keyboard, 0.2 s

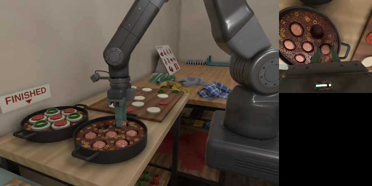R -64 273 586, 0 100 0, 22 0 98, 34. Base. Camera 320, 0 29 96, 100 1 0

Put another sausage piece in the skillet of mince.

> f3 z15
